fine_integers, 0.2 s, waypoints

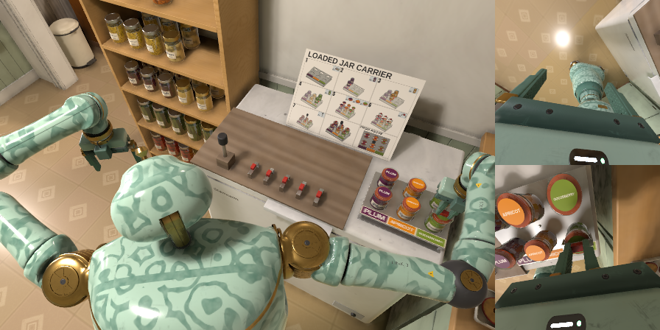R 217 -702 116, 0 0 -100, -58 -82 0, 21. L 419 219 248, 0 0 -100, 0 -100 0, 110. Base. Camera -171 -121 968, 60 -3 -80, -10 -99 -4
21742,-70167,11597,-29923,9522,-23,2070,41910,21885,24799,31406,16,-15,11000,0,0,0

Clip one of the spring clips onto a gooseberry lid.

21786,-70192,12047,-29897,9524,47,1009,41950,21809,24849,31414,16,-5,11000,9,1,1
